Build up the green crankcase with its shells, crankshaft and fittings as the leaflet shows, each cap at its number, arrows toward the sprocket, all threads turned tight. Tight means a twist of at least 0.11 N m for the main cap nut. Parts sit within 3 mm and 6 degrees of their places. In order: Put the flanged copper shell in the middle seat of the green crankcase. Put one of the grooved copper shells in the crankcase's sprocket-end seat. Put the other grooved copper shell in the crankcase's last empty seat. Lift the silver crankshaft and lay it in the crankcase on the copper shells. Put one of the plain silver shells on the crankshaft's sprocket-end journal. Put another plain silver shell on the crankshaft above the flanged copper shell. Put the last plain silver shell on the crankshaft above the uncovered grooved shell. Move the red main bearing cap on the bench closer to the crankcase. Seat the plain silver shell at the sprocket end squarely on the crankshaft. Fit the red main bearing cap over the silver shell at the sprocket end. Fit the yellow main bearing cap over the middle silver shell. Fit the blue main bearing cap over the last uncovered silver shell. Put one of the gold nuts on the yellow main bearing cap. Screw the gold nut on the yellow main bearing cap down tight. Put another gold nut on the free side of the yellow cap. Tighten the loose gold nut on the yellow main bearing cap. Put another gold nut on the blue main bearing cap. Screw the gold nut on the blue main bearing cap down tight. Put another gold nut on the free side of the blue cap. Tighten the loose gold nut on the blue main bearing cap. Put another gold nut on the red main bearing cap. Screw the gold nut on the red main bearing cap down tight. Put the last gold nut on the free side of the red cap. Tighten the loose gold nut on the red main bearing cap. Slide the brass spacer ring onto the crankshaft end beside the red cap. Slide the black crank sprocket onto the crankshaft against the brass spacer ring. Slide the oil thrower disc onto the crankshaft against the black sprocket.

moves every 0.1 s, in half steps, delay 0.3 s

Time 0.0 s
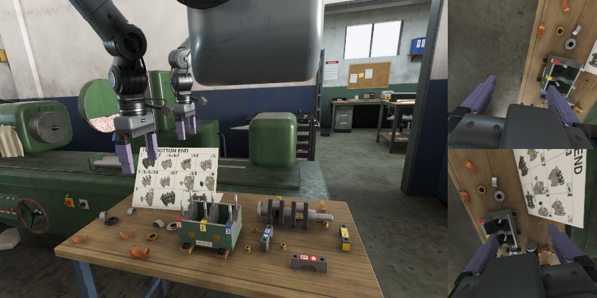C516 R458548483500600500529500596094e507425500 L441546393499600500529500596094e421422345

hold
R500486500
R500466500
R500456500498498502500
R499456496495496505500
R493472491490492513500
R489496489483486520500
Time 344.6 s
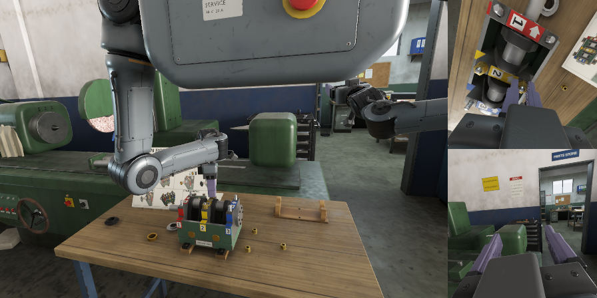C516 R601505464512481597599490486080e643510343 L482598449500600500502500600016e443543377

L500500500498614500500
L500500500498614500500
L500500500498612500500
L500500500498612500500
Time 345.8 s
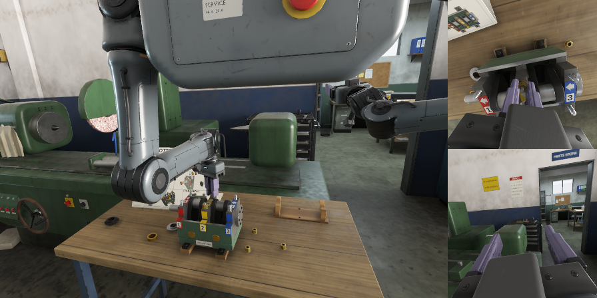C516 R601505464512481597599490486080e643510343 L482598449500600500570500428016e451543364

L500500500498612500500
L500500500498612500500e516498500
L500500500498614500500
L500500500498614500500
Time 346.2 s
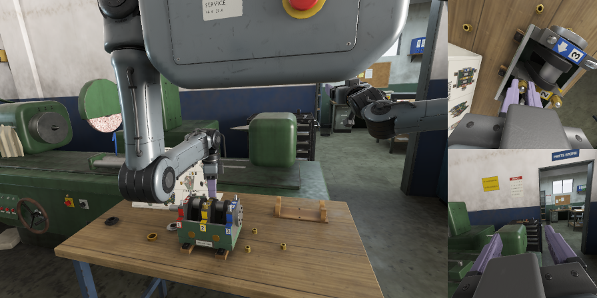C516 R601505464512481597598490486080e643510343 L482598449500600500479500402016e456543363

L500500502498612500500
L500500502498612500500
L500500502498612500500
L500500502498614500500
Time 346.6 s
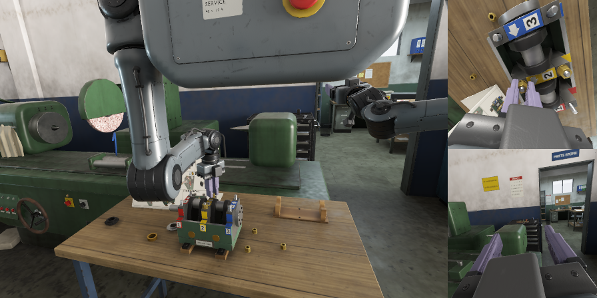C516 R601505464512481597599490486080e643509343 L482598449500600500417500444016e459543363

L500500502498612500500
L500500502498582500500
L500500502500536500500
L500500500500508500500
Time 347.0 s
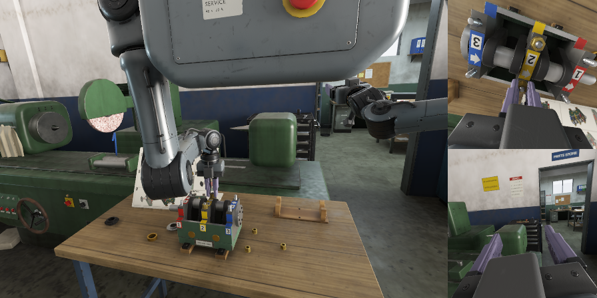C516 R601505464512481597598490486080e643509343 L482598449500600500407500537016e466543367

hold
L500500500500498500510
L500500502500500500509
hold
hold
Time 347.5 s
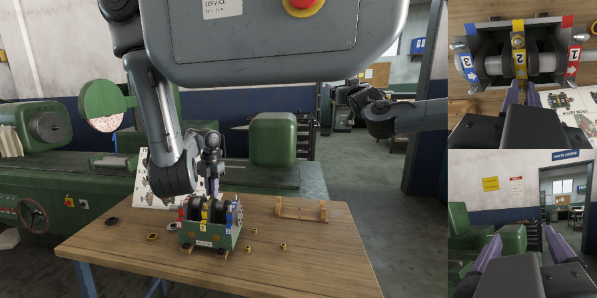C516 R601505464512481597599490486080e643509343 L482598449500600500415500552016e467543368

hold
hold
L500498498500498500500
L500498498500468500500
L500498500500424500500
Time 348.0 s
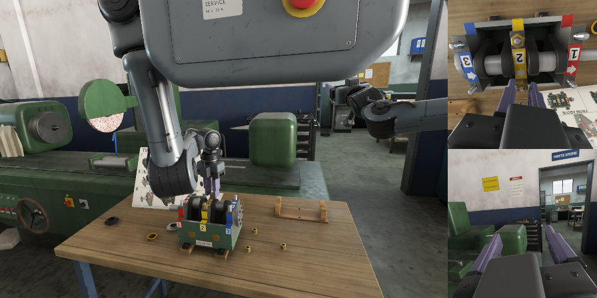C516 R601505464512481597599490486080e643509343 L482598449500600500415500552025e467543368

L500496500500396500500
L500498500502386500500
L500500500502386500500
L500500500502388500500
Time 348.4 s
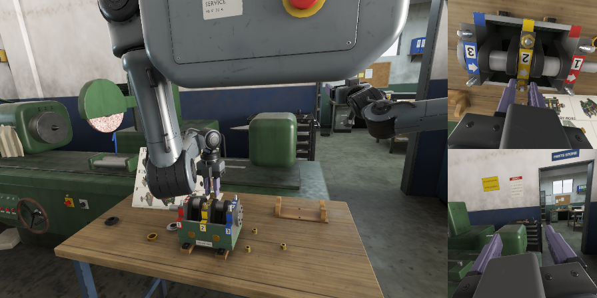C516 R601505464512481597599490486080e643509343 L482597449500600500401500516025e465543366

L500500500502388500500
L500500500500388500500
L500500500500386500500
L500500500502388502500
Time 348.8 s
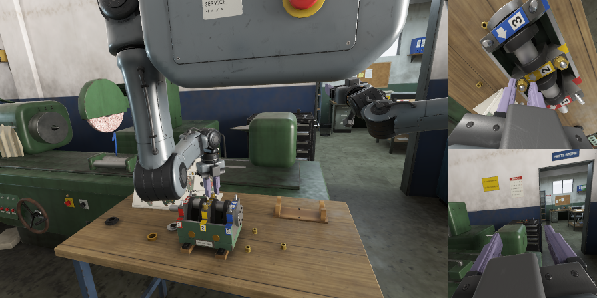C516 R601505464512481597599490486080e643509343 L482597449500600500425500434025e459543363

L500500500502388502500
L500500500500388500500
L500500500500388500500
L500500500502386500500
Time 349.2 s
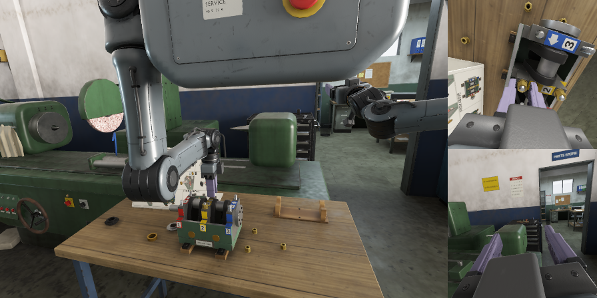C516 R601505464512481597599490486080e643509343 L482597449500600500491500400025e456543363

L500500500502386500500e474500513
L500500500500388500500
L500500502500388500500
L500500502502388500500
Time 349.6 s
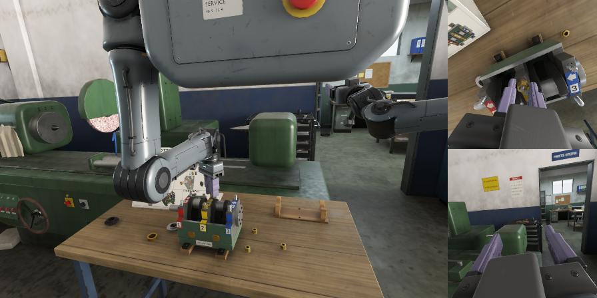C516 R601505464512481597599490486080e643509343 L482597449500600500578500438025e450543364

L500500500502388502500
L500500498500386500500
L500500500500386500500
L502500500500388500500
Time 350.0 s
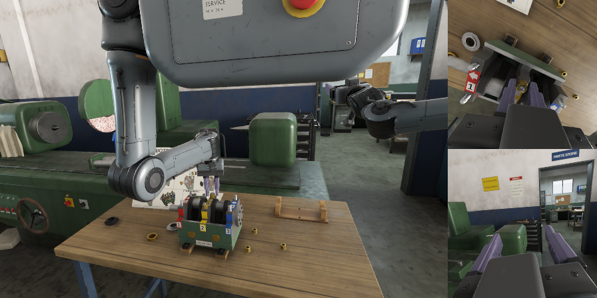C516 R601505464512481597599490486080e643509343 L482597449500600500598500519025e446543369

L500500502500388500500
L500504500500388500500
L500504500500416502500
L500502500500464502500
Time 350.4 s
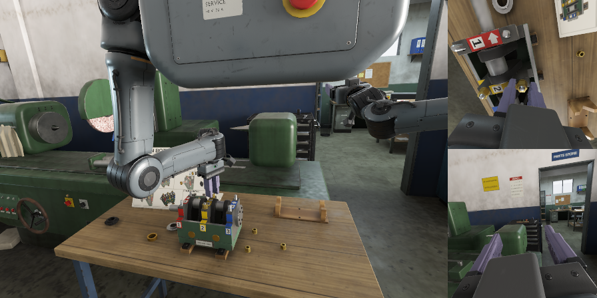C516 R601505464512481597598490486080e643509343 L482597449500600500558500582025e445543373

L498500500500494500500
hold
L500500500500500500475
hold
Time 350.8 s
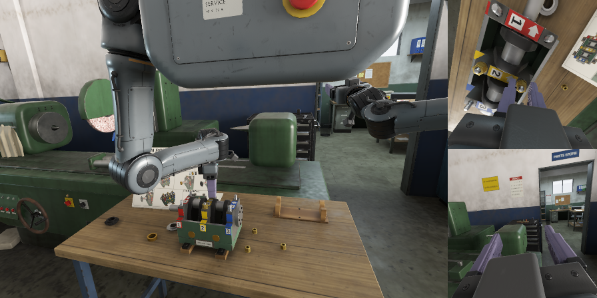C516 R601505464512481597599490486080e643509343 L482598449500600500502500600025e444542377

hold
hold
hold
L500500502500530500500
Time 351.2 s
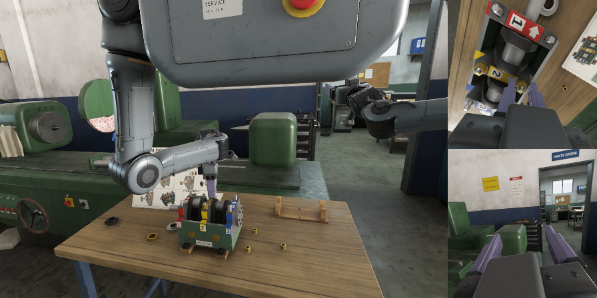C516 R601505464512481597599490486080e643509343 L482598449500600500502500600023e444542377

L500500500500578500500
L500500500500606500500
L500500500500612500500
L500500500498614500500
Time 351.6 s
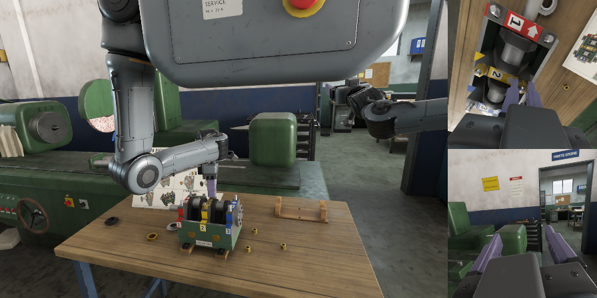C516 R601505464512481597599490486080e643509343 L482598449500600499511501599016e444543376

L500500500498612500500
L500500500498612500500
L500500500498612500500
L500500500498612500500
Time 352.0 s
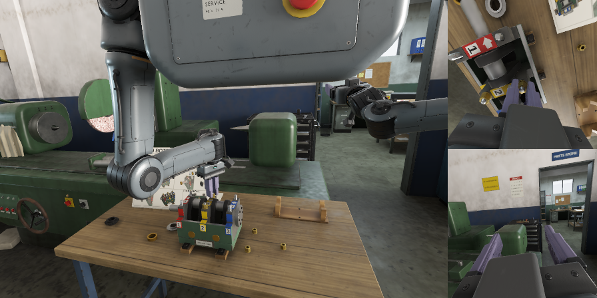C516 R601505464512481597599490486080e643509343 L482598449500600500581500558016e446543370

L500500500498614500500
L500500500498614500500
L500500500498612500500
L500500500498612500500
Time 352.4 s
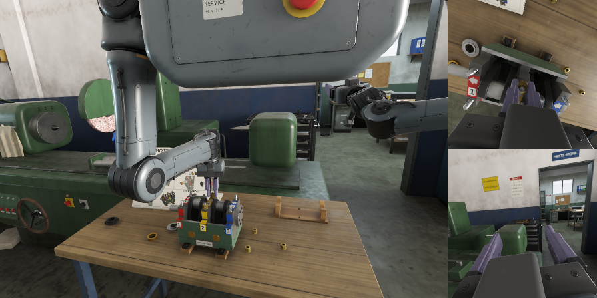C516 R601505464512481597599490486080e643509343 L482598449500600500597500476016e449543365

L500500500498612500500
L500500500498612500500
L500500500498614500500
L500500500498612500500
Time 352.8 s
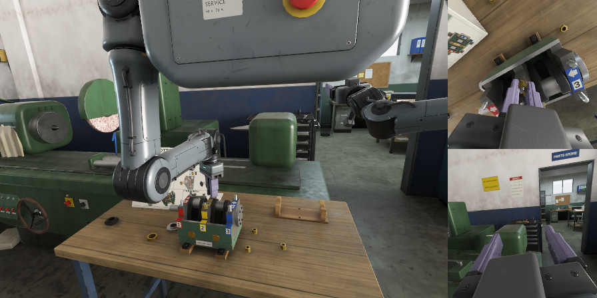C516 R601505464512481597599490486080e643509343 L482598449500600500544500410016e453543363

L500500500498612500500
L500500502498612500500
L500500502498612500500
L500500502498612500500
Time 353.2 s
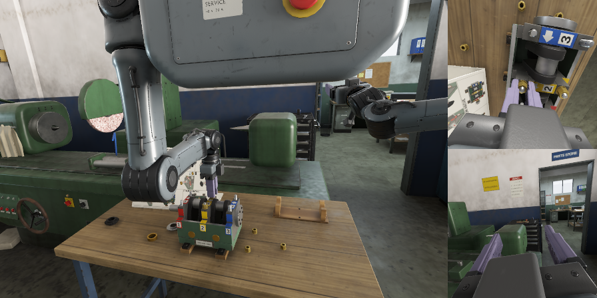C516 R601505464512481597599490486080e643509343 L482598449500600500460500409016e457543363

L500500502498612500500e519500509
L500500502500612500500
L500500502500612500500
L500500502498584500500
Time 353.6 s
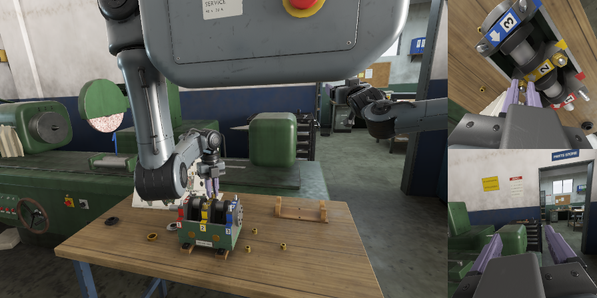C516 R601505464512481597598490486080e643510343 L482598449500600500402500482016e463543365

L500500500500538500500
L500500500500510500500
hold
L500500500500502500510
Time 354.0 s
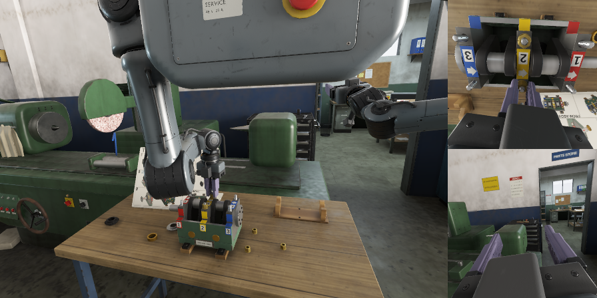C516 R601505464512481597598490486080e643510343 L482598449500600500411500546018e466543368

L500500500500500500509
hold
hold
hold
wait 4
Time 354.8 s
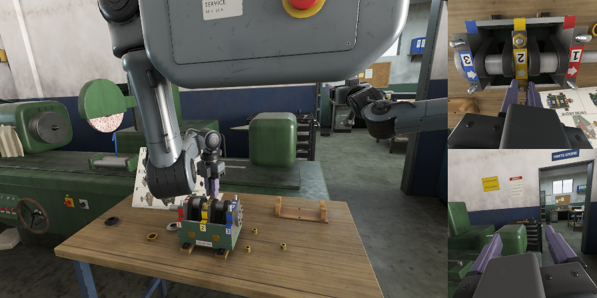C516 R601505464512481597599490486080e643509343 L482598449500600500413500550023e466543368

hold
Le495500495
Le489500491
L498492498
L498474500
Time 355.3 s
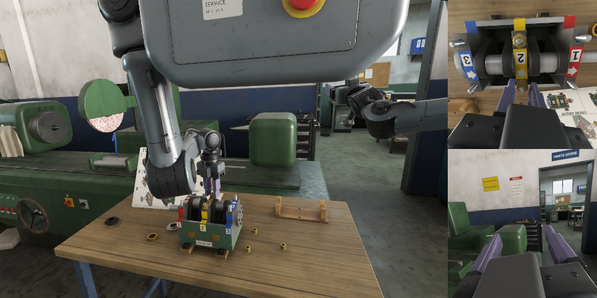C516 R601505464512481597599490486080e643510343 L482598449500600500413500550027e466543367

L504460501500498500500e532494490
L510462497500488500500e516496486
L517474490500470500500e498498484
L532484484500448500500
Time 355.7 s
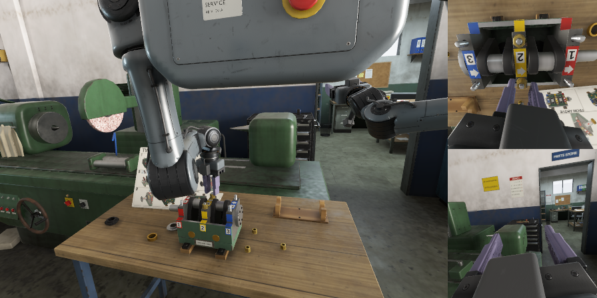C516 R601504464512481597598490486080e643509343 L483593449500600500413500549027e469542365

L543492479500432500500
L549498478500424500500
L549502476500422500500
L549506476500420500500
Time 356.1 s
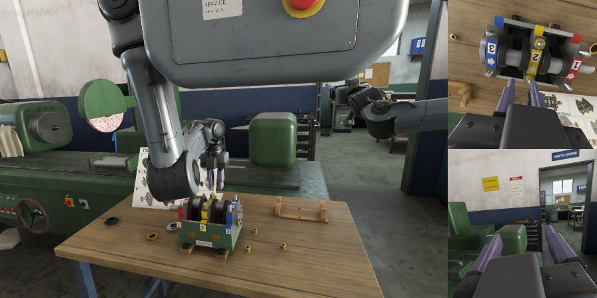C516 R601505464512481597599490486080e643509343 L488589447500600500402500522027e469542363

L549508476500420500500
L551508478500420500500
L551508478500420500500
L551508478500420500500
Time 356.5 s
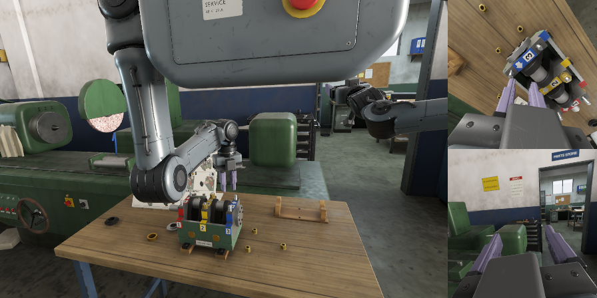C516 R601505464512481597598490486080e643510343 L499590441500600500407500462027e462542361

L549510476500420500500
L549512476500420500500
L549514476502420500500
L549516476502420500500
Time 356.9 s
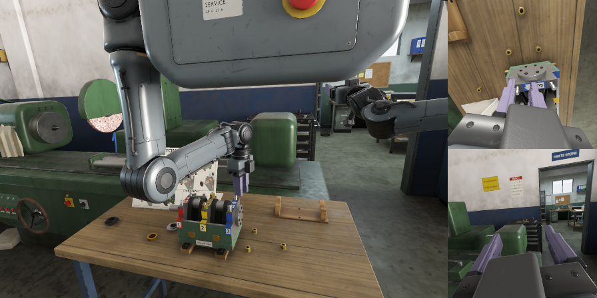C516 R601505464512481597598490486080e643510343 L510591436500600500446500416027e455543365

L549518476500420500500
L551522476500420500500
L551526478500420498500
L549534476500420498500
